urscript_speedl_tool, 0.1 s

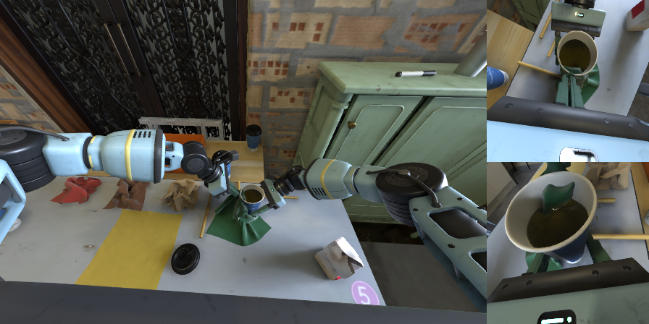R 33 576 333, -81 53 -24, -28 -1 96, 64. L -30 479 330, 49 87 8, 16 -1 -99, 2. Base. Head 3 45. Camera 629, 0 71 71, 100 0 0

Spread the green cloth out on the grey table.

speedl(in_tool([0.000, 0.000, 0.000, 0.00, 0.00, 0.00]), a=5) # right
rq_move(111) # right
speedl(in_tool([0.000, 0.000, 0.000, 0.00, 0.00, 0.00]), a=5) # left
rq_move(245) # left
set_base([0.000, 0.000, 0.00])
set_head([0.00, 0.00])
